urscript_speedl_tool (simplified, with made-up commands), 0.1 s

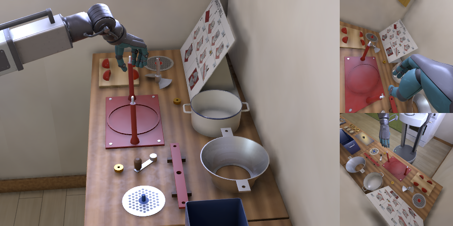R -128 850 1457, 0 100 0, 68 0 74, 30, tips 15 25 122, 21 70 123, 4 70 123, -12 71 120, -28 73 108. Base. Camera 1142, 0 58 81, 100 0 0

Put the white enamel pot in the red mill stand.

speedl(in_tool([-0.002, 0.005, 0.003, 0.00, 0.00, 0.00]), a=5)
rq_move(174)
set_thumb([0.000, 0.000, 0.000])
set_index([0.000, 0.000, 0.000])
set_middle([0.000, 0.000, 0.000])
set_ring([0.000, 0.000, 0.000])
set_little([0.000, 0.000, 0.000])
set_base([-0.017, -0.057, 0.01])
